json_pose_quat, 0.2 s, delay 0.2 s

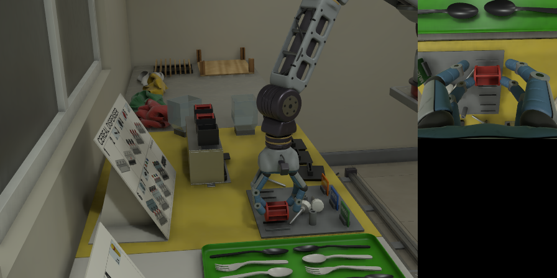R 750 307 73, 1 1 -100, 100 1 1, 64, tips 18 -40 147, 18 40 147, -18 32 147, -18 -32 146. Base. Camera 973 1463 649, -5 -94 -33, -100 7 -4
{"arm": {"position": [0.750, 0.307, 0.073], "rotation": [0.001, 0.705, 0.709, 0.005], "gripper": 0.064, "thumb": [0.018, -0.040, 0.147], "index": [0.018, 0.040, 0.147], "middle": [-0.018, 0.032, 0.147], "ring": [-0.018, -0.032, 0.146]}, "base": [0.000, 0.000, 0.000]}

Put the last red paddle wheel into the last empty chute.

{"arm": {"position": [0.782, 0.227, 0.127], "rotation": [0.001, 0.705, 0.709, 0.004], "middle": [-0.018, 0.019, 0.144], "ring": [-0.018, -0.020, 0.144]}}
